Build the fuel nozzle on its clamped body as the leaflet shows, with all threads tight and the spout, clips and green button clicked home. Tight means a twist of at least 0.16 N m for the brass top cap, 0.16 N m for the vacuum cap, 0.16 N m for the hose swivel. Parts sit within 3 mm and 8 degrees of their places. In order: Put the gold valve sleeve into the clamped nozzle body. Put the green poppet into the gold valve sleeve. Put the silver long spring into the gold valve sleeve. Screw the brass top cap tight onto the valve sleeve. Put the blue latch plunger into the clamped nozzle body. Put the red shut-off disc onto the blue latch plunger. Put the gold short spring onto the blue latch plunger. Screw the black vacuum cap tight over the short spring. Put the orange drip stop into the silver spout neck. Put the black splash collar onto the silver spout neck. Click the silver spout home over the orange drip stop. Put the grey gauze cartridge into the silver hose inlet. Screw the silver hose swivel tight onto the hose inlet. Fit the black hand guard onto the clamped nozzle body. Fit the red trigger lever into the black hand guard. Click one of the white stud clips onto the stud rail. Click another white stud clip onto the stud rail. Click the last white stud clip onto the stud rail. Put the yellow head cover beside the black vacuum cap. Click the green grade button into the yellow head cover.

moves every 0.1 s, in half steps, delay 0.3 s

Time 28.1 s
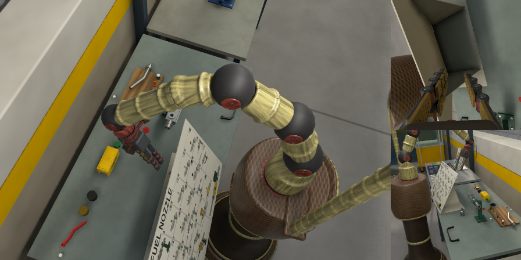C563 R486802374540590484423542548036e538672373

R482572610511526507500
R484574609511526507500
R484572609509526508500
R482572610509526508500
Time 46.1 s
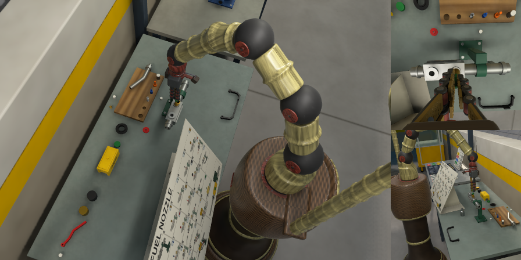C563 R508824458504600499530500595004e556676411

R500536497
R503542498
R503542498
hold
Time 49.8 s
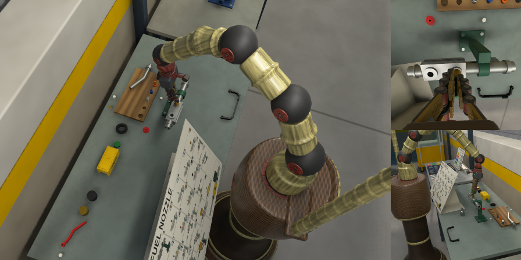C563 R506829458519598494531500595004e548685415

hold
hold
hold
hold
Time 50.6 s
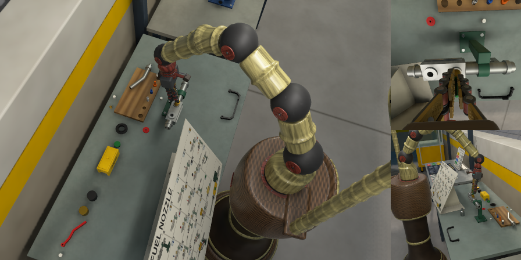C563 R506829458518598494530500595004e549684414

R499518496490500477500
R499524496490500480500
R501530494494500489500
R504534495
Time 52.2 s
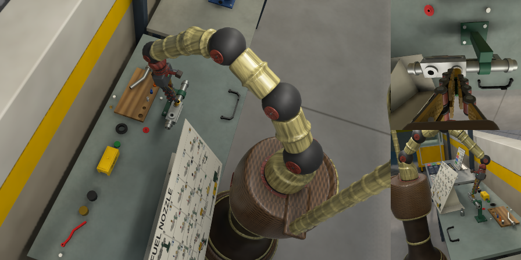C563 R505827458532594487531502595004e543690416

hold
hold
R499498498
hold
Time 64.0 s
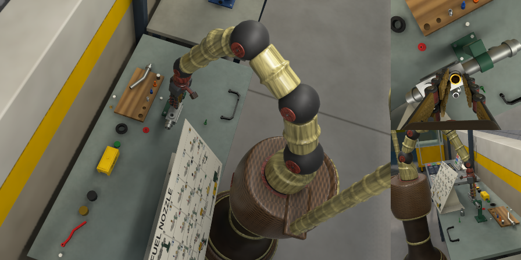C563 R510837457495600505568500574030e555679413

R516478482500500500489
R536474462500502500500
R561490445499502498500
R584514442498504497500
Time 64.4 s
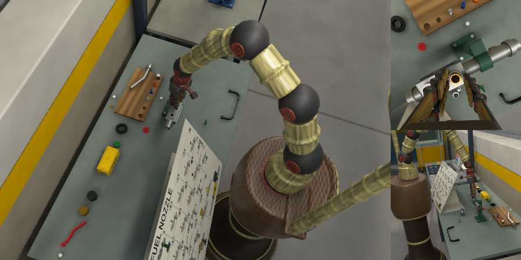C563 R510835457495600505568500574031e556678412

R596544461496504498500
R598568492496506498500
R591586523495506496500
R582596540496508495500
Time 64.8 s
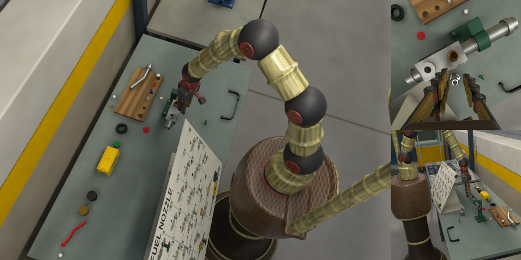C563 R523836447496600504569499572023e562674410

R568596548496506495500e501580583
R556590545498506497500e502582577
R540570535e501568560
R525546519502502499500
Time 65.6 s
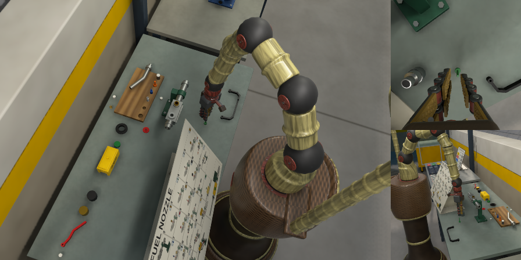C563 R547867459499600500574501567020e564697434

hold
hold
hold
R503504498
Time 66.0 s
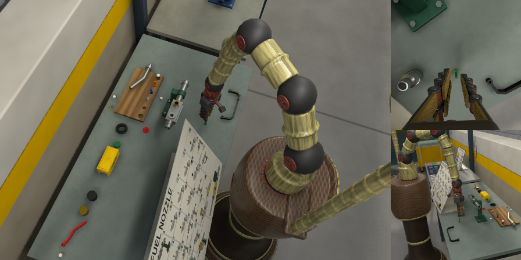C563 R547868459500600500574500567020e564698434

R503512498
R503524498
R502528499500500500500
R502526499
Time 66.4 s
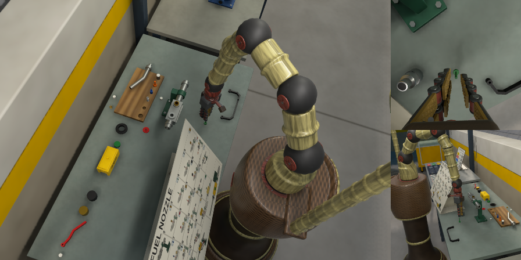C563 R548869459500600500574500567020e564699434

R502516499500500500480
R502504499
hold
hold
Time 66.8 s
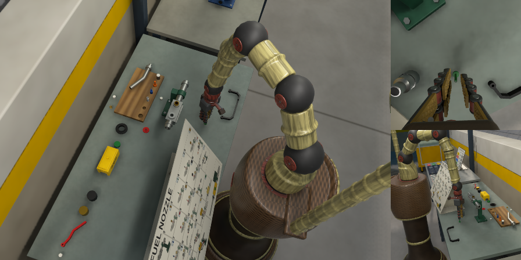C563 R548874459500600500574500567020e563704436

hold
hold
hold
hold
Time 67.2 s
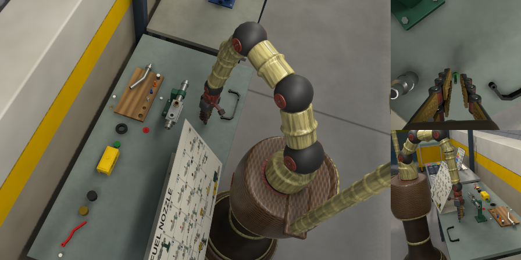C563 R548875459500600500574500567014e563704437

hold
hold
R500496497
R500486497
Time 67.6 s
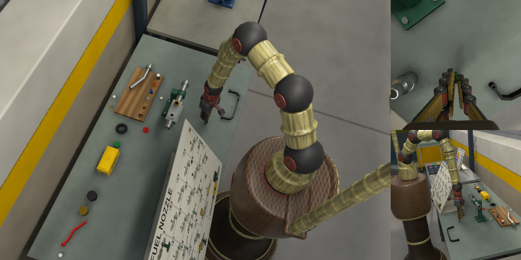C563 R548875459500600500574500567005e563704437

R498472497
R489444499500496500500
R474418500500490500500
R456394499500484500500
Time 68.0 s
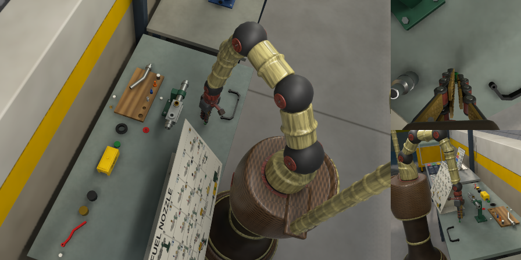C563 R548874459500600500574500567004e563702436

R442382497500480500500
R434378496500478500500
R428378498499474498500
R424382496497472500500
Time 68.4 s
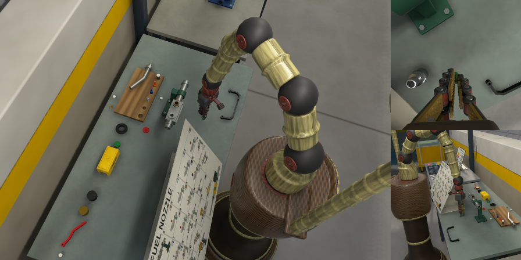C563 R543860459500600500570500572004e563692430

R416388497498468501500
R412398495498466501500
R411414493500464500500
R425446495500468500500
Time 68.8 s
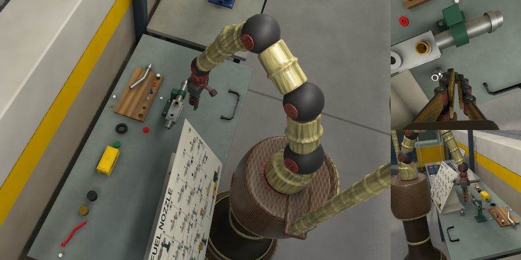C563 R527834458500600500554500584004e563674414

R448480495500476500500
R475504497498488501500
R492512499
hold
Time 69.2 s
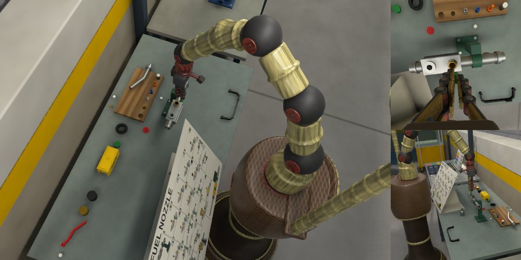C563 R510820457501600500533499594004e559671409

hold
hold
hold
hold
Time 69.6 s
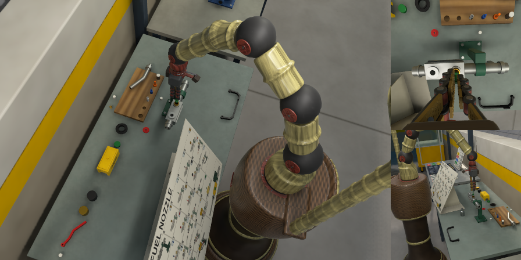C563 R508822458500600500530500595004e558673410

R500506497503500500500
R500512497504498499500
R502516496
R502512496
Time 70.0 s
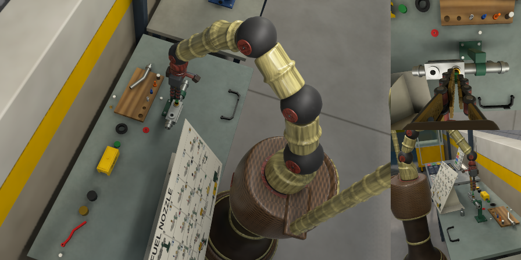C563 R508822457500600500530500595004e558673410

R502512496
R503510498
R502506499
hold
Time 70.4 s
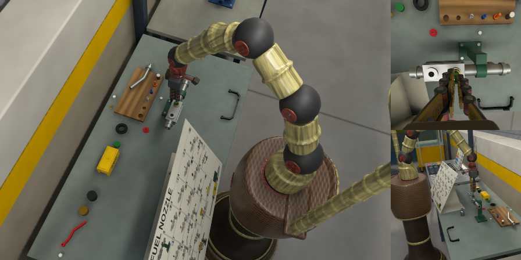C563 R508826457501600502530498596004e556675411

hold
hold
R502506496
R502516496
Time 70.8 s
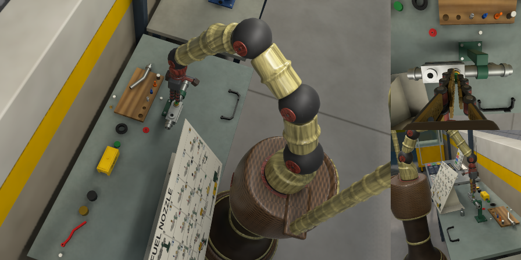C563 R508827457500600502530498596004e556675411

R503526498
R502526499
R502524499
R502518496501500502510
R502508496501500502509
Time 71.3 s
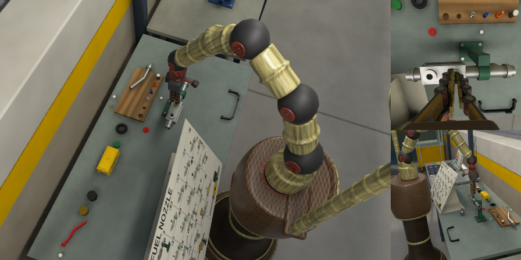C563 R508831457501600502530498596004e554678413

hold
hold
hold
hold
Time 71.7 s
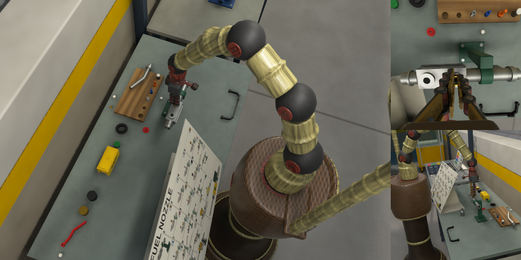C563 R508835457500600502530498596004e553680414

R502500499
hold
hold
R499492498
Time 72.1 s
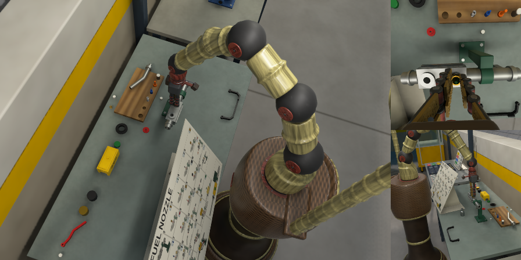C563 R508835457500600502530498596015e553680414

R496484501502500499512
R479476512
R462478522500502500500
R441500541
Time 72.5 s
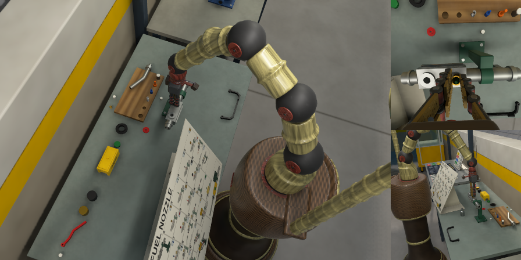C563 R507834457500600502530498596015e553680413

R426530555498502501500
R421556564
R426572565498500501500
R435580563
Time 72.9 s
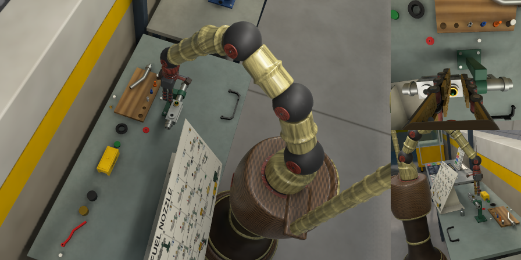C563 R496834465501600501531498595027e548686417

R441584561500502503500
R446584557
R452580552
R467570539
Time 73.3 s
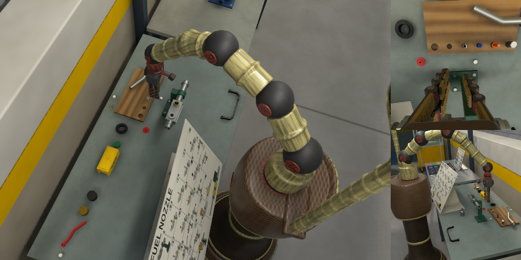C563 R482851478501600499531500595027e538708426

R480556523
R492536509
R498518501
R502504499
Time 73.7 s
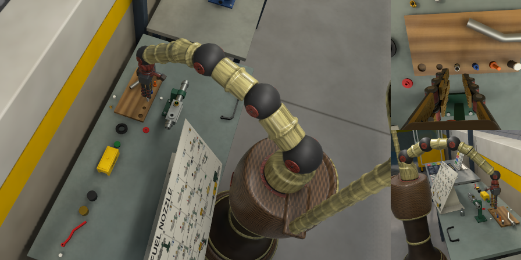C563 R474866487501600499532501595027e533729432

hold
hold
R503506498
R502514496
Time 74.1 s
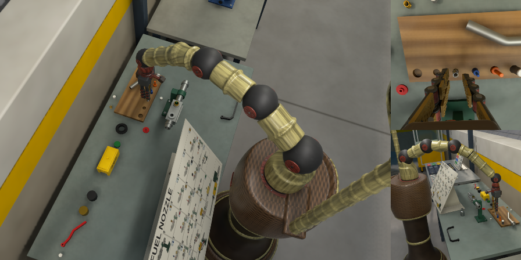C563 R473869487500600500532500595027e533731432

R504524495
R502526496
R503524498
R503516498501500502483
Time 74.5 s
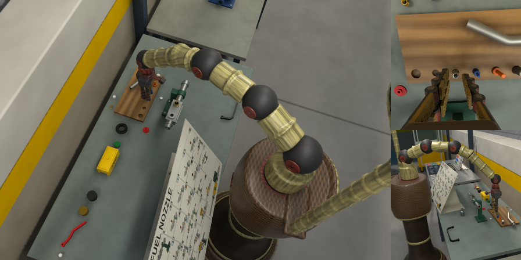C563 R473872487500600500532500595027e533734432

R502504499
hold
hold
hold
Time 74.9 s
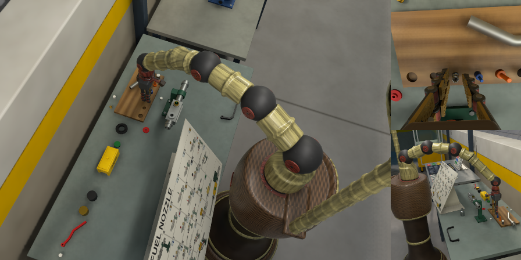C563 R473876487500600500532500595027e533737432

hold
hold
hold
R502494496
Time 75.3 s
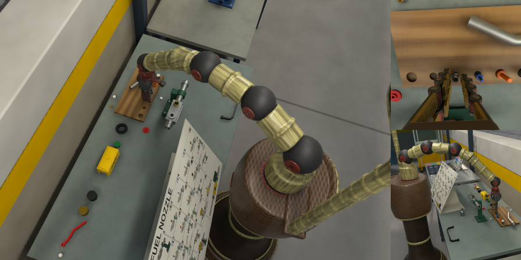C563 R473876487499600500532500595012e533737433

R502486496
R502474496
R505454496
R511434491
R527416476
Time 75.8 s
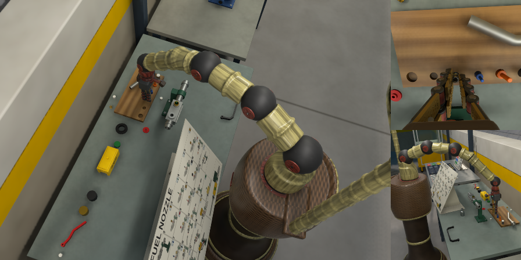C563 R473875487500600500532500595012e533735432

R543406461
R558400447
R566396441
R569394439499498498500
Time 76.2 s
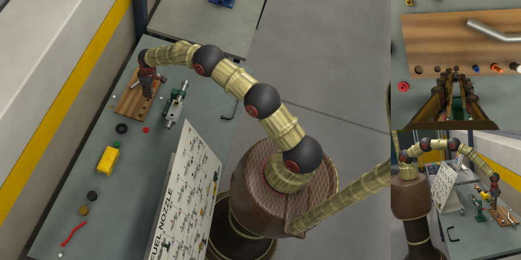C563 R477862484499600501532500595012e536718429

R572396439
R572396439
R569396439
R567400440
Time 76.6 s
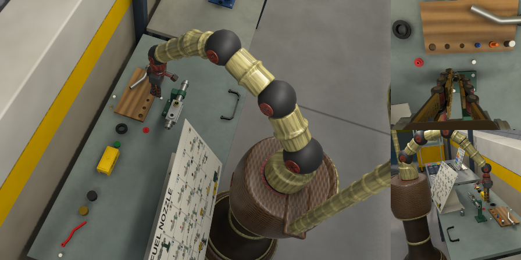C563 R490842473499600501531499595012e546693421

R564410442
R551440455
R532472470498498497500
R516502485
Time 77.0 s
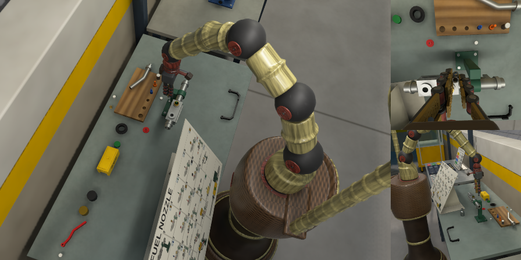C563 R504823462498600501531499595012e558673410

R504512495
hold
hold
hold
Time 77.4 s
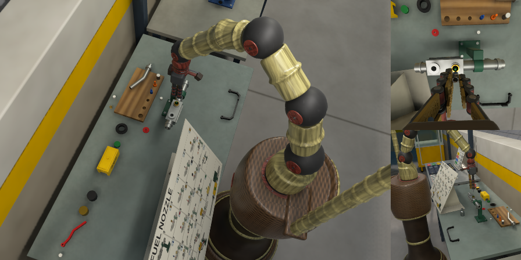C563 R510818457500600500530500595012e560671408

hold
hold
R500510500
R499524498
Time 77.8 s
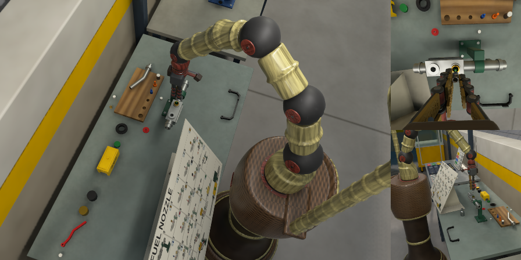C563 R510819457500600500530500595012e560671408

R500534497
R500530497
R502522499
R503516498
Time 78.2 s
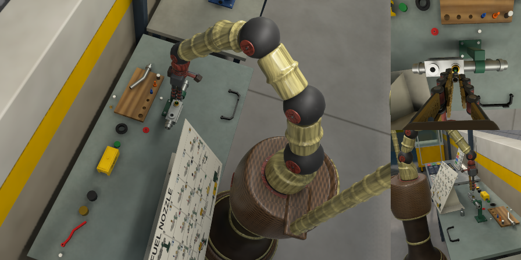C563 R510823457500600500530500595012e558673410

R502512496
R502510496
hold
R502500499
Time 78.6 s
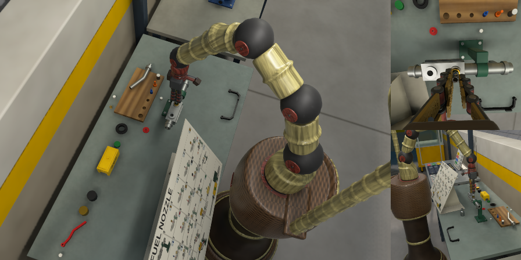C563 R509828457500600500530500595012e557676412

hold
hold
hold
R502508496
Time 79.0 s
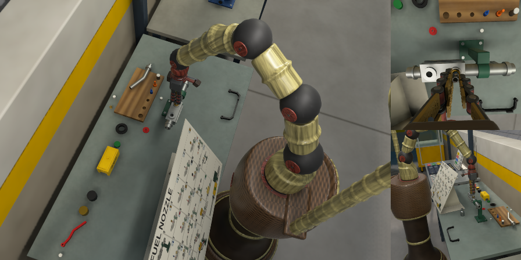C563 R509829457500600500530500595012e557677412

R502520496
R502528496
R500524500501502502510
R500512500
hold
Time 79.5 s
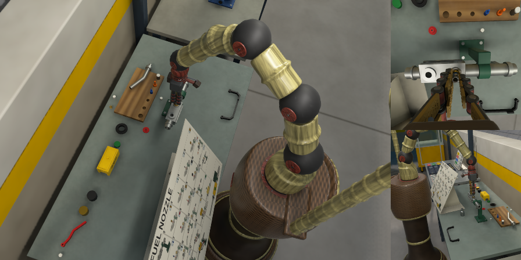C563 R510832457500600500530500595012e556678413

hold
R502500496
hold
hold
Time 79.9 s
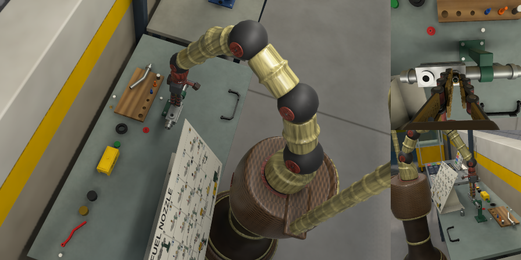C563 R509835457499600500531500595012e555680414

hold
hold
hold
R502490496500498500500
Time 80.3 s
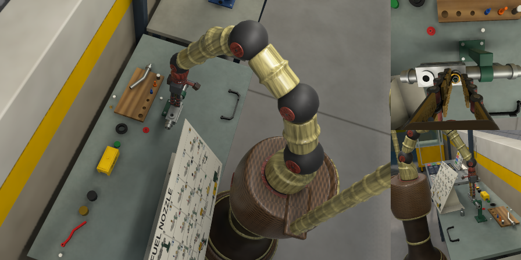C563 R509835457499600500531500595021e555680414

R498480491500494500530
R482464474500482500500
R465452451502468499500
R444448427502452499500
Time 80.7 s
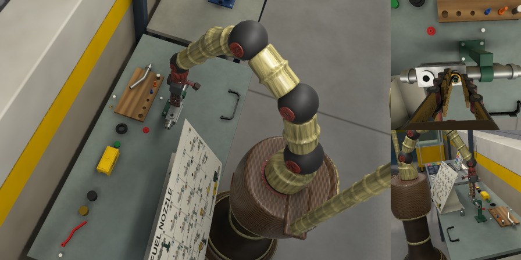C563 R509834457499600500530500595022e555679413

R427452410500438500500
R419464403500430500500
R419480403500430500500
R421504402497432500500
